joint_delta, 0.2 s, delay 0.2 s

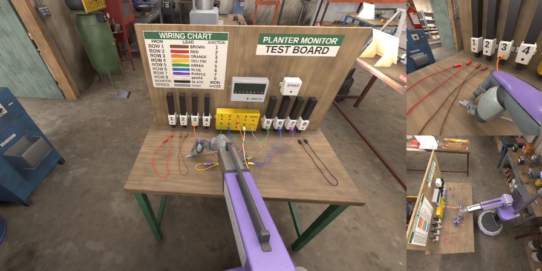R joints 6 76 151 49 -50 -20, 760 76 899, -5 61 -79, 100 5 -2, 0, tips 15 36 122, 16 59 122, 6 36 87, -9 32 79, -18 32 71. Torso joints 705. Base. Camera 38 155 1692, 72 -14 -67, -19 -98 0

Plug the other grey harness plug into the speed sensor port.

R493497503494504496508t500492500i499508501m500500500r500499499l501501501
